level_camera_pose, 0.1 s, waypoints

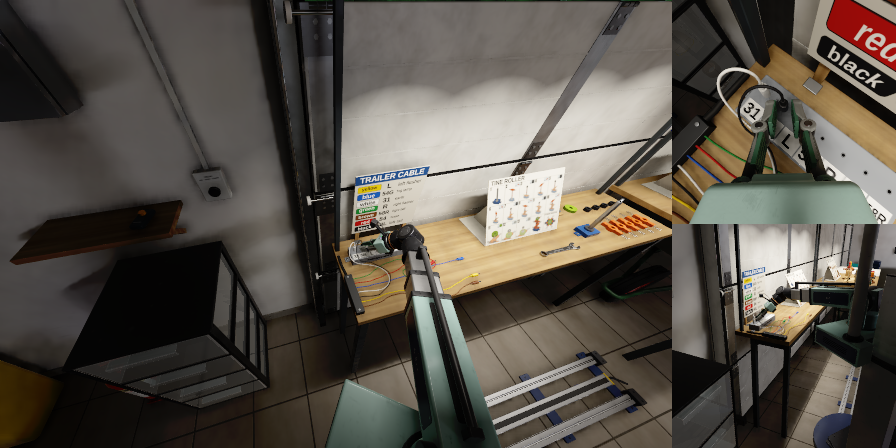R 123 741 608, -60 70 40, 56 1 83, 19. Base. Camera 807, 0 71 71, 100 0 0
R531685402440570540556501583019 B500500500

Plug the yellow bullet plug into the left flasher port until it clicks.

R536681400440569540555500583019
